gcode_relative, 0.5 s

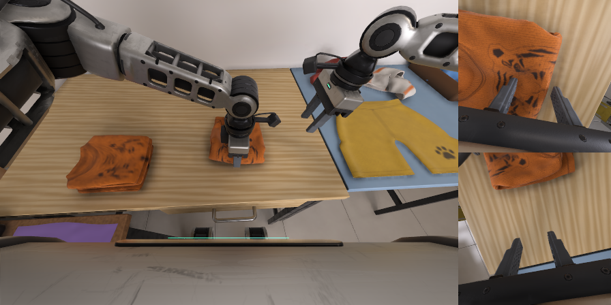R 407 -223 918, 0 17 -98, 100 1 0, 43. L 352 -24 832, 0 0 -100, -100 5 0, 57. Base. Head 0 58. Camera 109 0 1232, 53 0 -85, 0 -100 0

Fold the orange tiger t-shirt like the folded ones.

T2 G91 G1 X0.4 Y0.1 Z-12.0
